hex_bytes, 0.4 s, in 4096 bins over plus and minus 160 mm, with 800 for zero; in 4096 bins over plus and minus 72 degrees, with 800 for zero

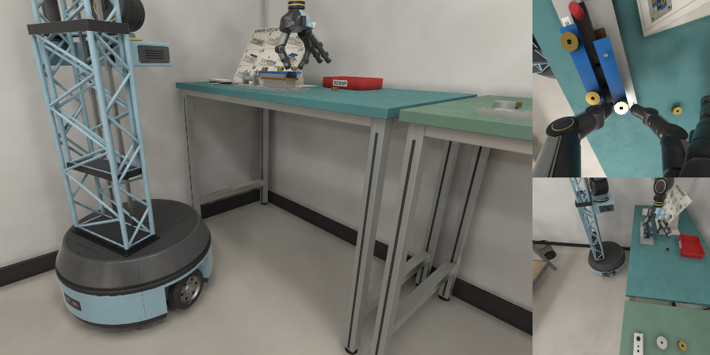R 105 1 1229, 0 100 0, 93 0 36, 30, tips 0 -27 175, 30 124 157, 0 26 178, -30 125 157. Base. Camera 951, 0 35 94, 100 -1 0

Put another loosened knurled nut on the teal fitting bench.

801803834801802931CDF8007F3811800800800800800800800800800800800800
